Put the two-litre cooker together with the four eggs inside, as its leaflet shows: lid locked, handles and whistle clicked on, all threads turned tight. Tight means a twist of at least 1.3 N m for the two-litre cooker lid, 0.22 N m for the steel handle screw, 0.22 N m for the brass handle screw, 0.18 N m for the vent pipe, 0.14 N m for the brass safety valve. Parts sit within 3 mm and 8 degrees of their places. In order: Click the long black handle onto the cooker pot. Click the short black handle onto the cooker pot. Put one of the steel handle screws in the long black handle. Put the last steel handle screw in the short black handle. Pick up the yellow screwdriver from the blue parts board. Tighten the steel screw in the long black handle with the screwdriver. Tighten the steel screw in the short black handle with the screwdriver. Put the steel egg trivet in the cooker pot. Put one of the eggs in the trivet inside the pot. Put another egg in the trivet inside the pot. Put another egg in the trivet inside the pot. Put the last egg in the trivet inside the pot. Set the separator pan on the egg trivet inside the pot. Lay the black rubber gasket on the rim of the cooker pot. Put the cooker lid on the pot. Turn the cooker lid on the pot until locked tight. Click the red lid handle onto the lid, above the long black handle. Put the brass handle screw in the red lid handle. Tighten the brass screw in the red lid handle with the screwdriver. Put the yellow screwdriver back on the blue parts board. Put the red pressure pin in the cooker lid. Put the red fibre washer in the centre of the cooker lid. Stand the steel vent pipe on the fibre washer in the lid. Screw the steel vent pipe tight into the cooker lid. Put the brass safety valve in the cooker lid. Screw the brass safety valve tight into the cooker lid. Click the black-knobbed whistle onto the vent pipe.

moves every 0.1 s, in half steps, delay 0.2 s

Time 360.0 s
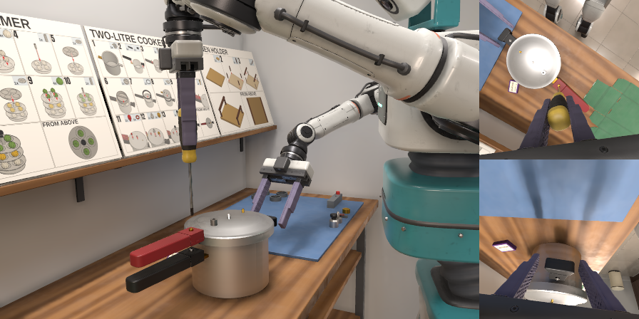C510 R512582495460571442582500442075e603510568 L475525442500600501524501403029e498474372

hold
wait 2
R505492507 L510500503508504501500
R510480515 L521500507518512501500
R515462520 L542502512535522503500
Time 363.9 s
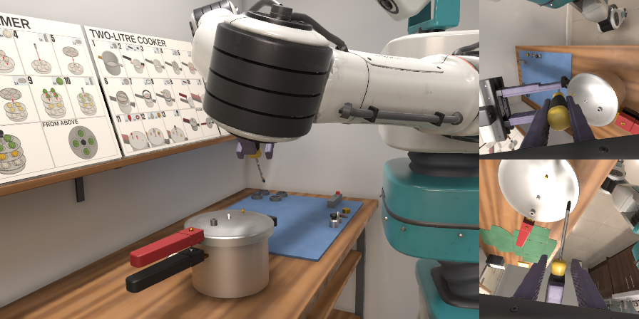C510 R505533452482571431597499474045e562495557 L504527450519571568481571432029e504499332

R500500500500500500469
hold
hold
hold
L500500500500500500531
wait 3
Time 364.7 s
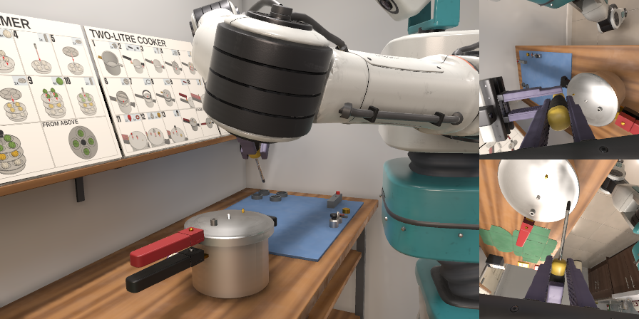C510 R505533452482571431597499474026e562495557 L504527450519571568481571432029e504499332

hold
hold
L499496496
L496488486
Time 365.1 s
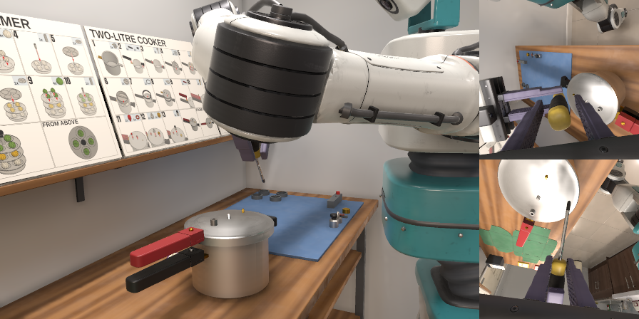C510 R505533452482571432597499474026e562495557 L504527450519571568481571432060e504499332

L492472473
L488458459
R505500507502500500500 L485454450498498498500
R513506518506502499500 L476456445497494492500
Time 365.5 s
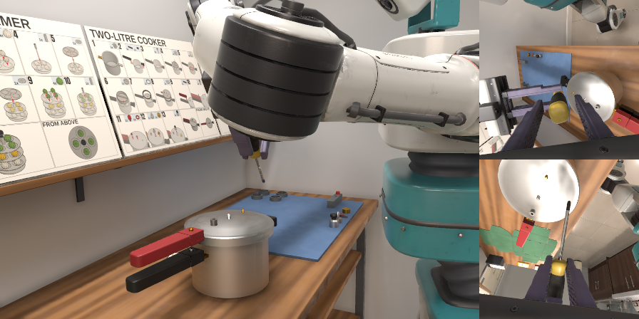C510 R505533452482571431597499474026e562495557 L503523446519571568481571432060e505499330

R528514539514504496500 L462476447492486483500
R545522564521506493500e547484520 L447506451486476472500
R560530587527508492500e566482525 L433536457480468460500
R571534601533510489500 L424556460477460451500
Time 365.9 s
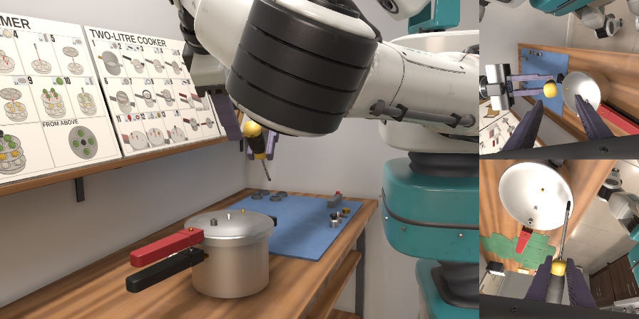C510 R509535458482576437596499472026e566495559 L496516434520572567493569428060e509497325

R576540609537510487500 L418566463474456447500
R576544611536510485500 L416570463474456447500e478506529
R571552607532510485500 L416570465474456447500
R565564602530508486500 L416568465474456447500
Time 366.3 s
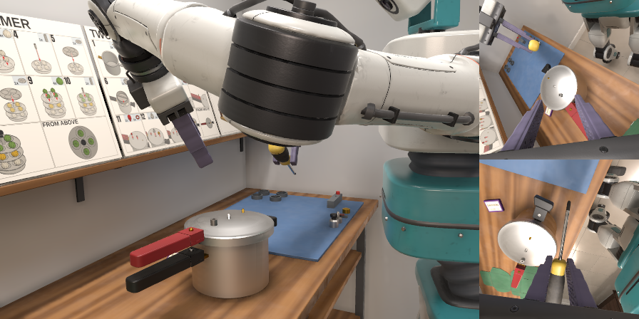C510 R524543480484589458594500465026e581493565 L479528425528574561539549422060e507499328

R555580593528508486500 L425572470475458451500
R542594583527508488500 L438578478478464461500
R532606572521506491500 L458582490484474472500
R529612561517504492500 L478584501490484483500
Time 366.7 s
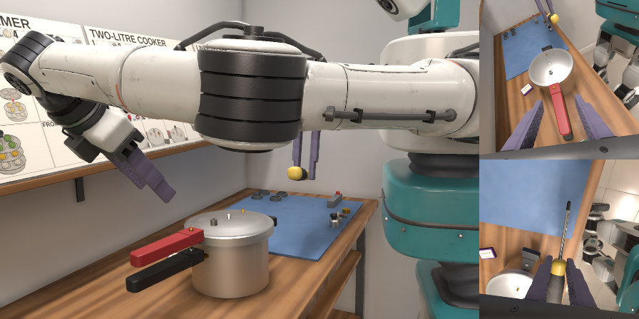C510 R537558501491597479591500458026e596499567 L462543418538572558575513435060e500502337

R531612548515504494500e520522499 L493574507495492493500
R535606536514504496500e516516500 L501552506498496498500
R536592523510502497500 L503530504
R530576512506502497500 L500512502
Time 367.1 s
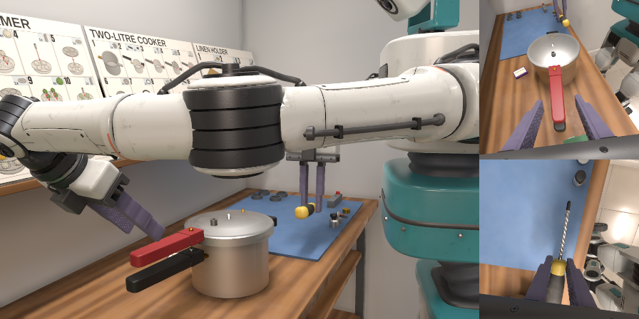C510 R544583514496600492589500455026e603505568 L458559418541570558582500443060e497509344

R519558505504502497500
R510544501
R504528499
R502516500
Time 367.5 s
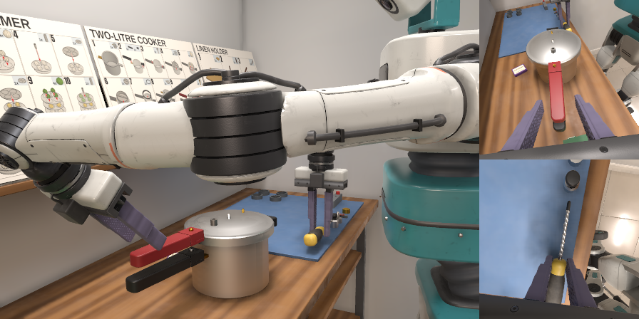C510 R550598516498600496589500454026e603508568 L458562418540571558582500443060e497510344

R500506500500500502512
R500502500
R500500500500500500500
hold
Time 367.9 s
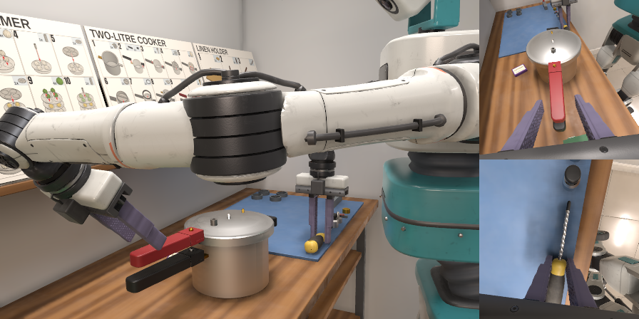C510 R550602516497600496589500454026e602509568 L458562418540571558582500443060e497510344

hold
hold
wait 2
R500490500
R500480502
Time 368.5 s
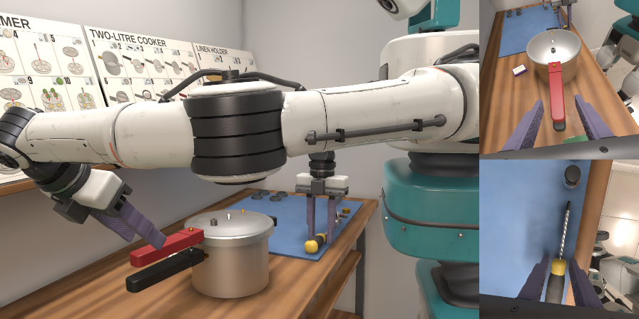C510 R550602516498600496589500454038e602509568 L458562418540571558582500443060e497510344

R501468510500502500500
R501460522500504500500
R511460547500508500500
R522466572502514498500
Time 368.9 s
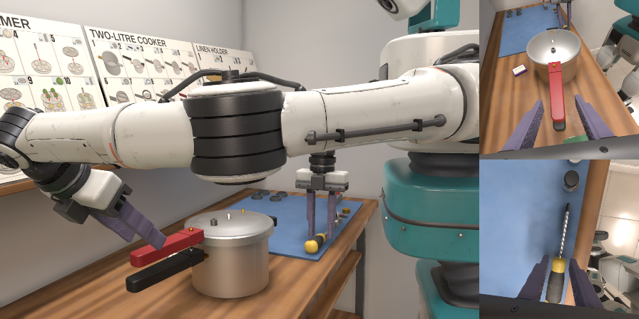C510 R550598517497600496589500454038e605508568 L458562418540571558582500443060e497510344

R535472594502518498500
R543476607502522500490e608506465
R544482617502524500500e594512461
R541486620502522498500e570510468
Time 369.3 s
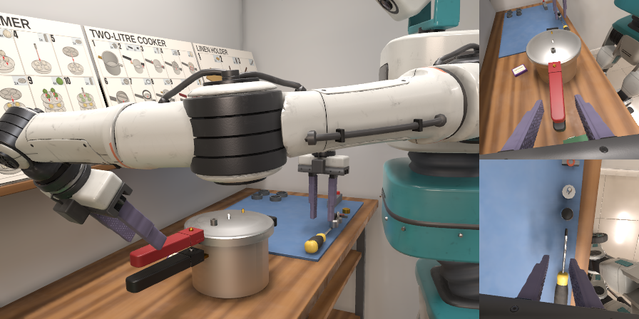C510 R554590531498600496584500445038e623507565 L458562418540571558582500443060e497510344

R541490620502522498500e549504473
R541490620504524497500e535506479 L500502500
R541490622504524497500e520502487
R541492622502524498500e513502492
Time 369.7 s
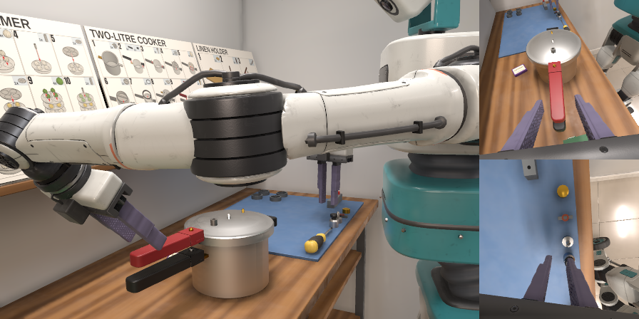C510 R564586557498600497573500432028e640509557 L458562418540571558582500443060e497511344

R539492622504524497500e500502500
R539492622504524497500e493500505
R539490622504522497500e483498510
R539490620504522497500e470496518
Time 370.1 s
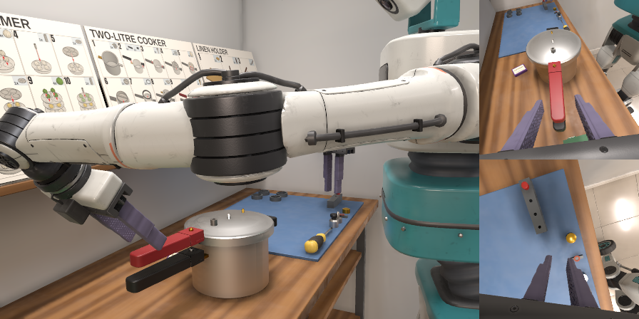C510 R573584583498600498559499419028e643509555 L458562418540571558582500443060e497510344

R535492610504522497500e466498519
R529494595504518497500
R520494568504512497500
R510496543504508497500
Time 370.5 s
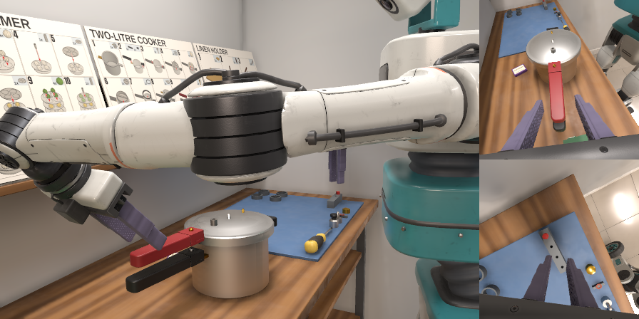C510 R582582608499600498545499411028e637509559 L458562418540571558582500443060e498510344

R503498522
hold
R498500502502500500500
hold
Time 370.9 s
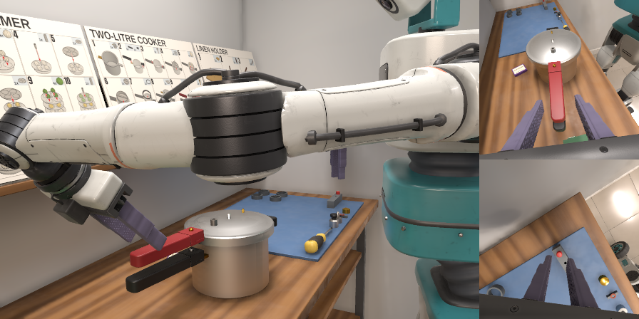C510 R585581619500600499539499408028e632508561 L458562418540571558582500443060e497510344

R500502500
R500508498
R500518498
R500530498
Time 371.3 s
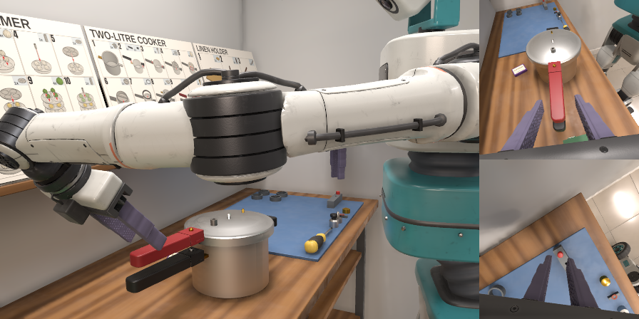C510 R585582619500600500539500408028e632508561 L458562418540571558582500443060e497510344

R500538498
R500538500
R500536500
R500530500
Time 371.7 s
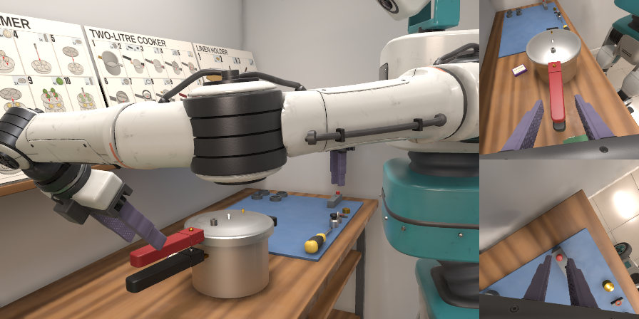C510 R585589619500600500539500408028e632508561 L458562418540571558582500443060e497510344

R502522500
R500516500
R500510500
R500504500
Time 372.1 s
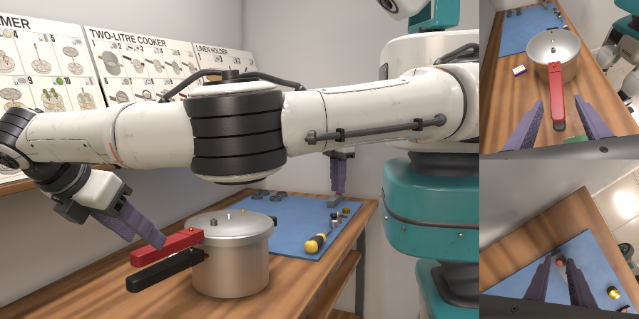C510 R585594618500600500539500408028e630508562 L458562418540571558582500443060e497510344

hold
R500500500500500500472
hold
hold
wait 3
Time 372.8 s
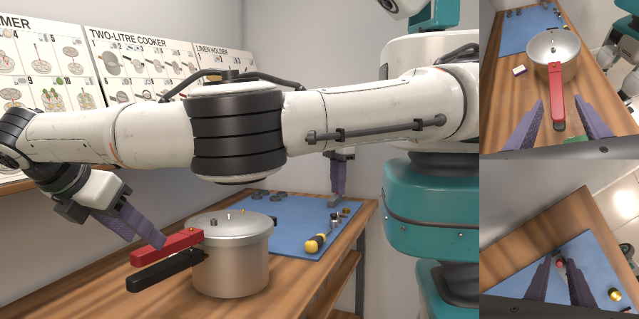C510 R585595619500600500539500408028e630508562 L458562418540571558582500443060e497510344

hold
hold
R500490500
R500480498
R497466494
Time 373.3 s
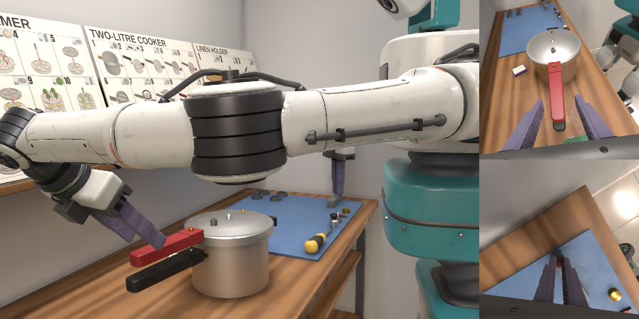C510 R585595619500600500539500408012e630508562 L458562418540571558582500443060e497510344

R490456485
R477456465500498500500
R463462440
R451468420500498500500e517506492
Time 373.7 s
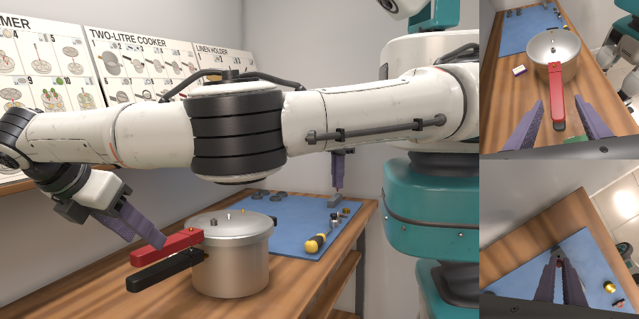C510 R584588617500600500539500408012e632508561 L458562418540571558582500443060e497510344

R440472403498498500500e509510495
R435474396498496500500
R435476396
R435476394496498501500
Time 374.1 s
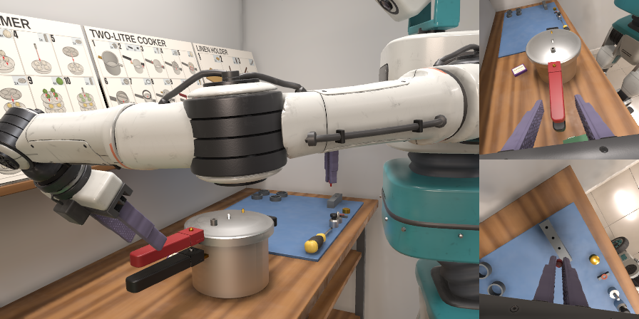C510 R574581601500600501540501408012e637509559 L458562418540571558582500443060e497510344

R433476394496496501500
R433476394
R435476394498496498500
R433476394
